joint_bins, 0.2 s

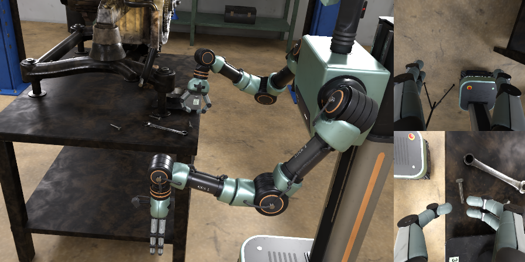R joints 16 36 110 56 -110 14, 480 -315 793, 13 27 -95, 99 8 15, 24, tips 0 -21 129, 12 20 130, -12 20 130. L joints 25 0 81 0 -105 90, 545 238 652, 0 0 -100, 0 -100 0, 126, tips 0 75 145, 12 -74 147, -12 -74 147. Torso joints 563. Camera 441 1117 1517, 1 -87 -49, -100 -5 6

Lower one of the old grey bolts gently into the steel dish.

127 117 125 116 128 123 42 128 131 128 128 127 128 128 127 128 128 128 128 128 128 128 255 128 128 128 128 128 128 128 128 128 128
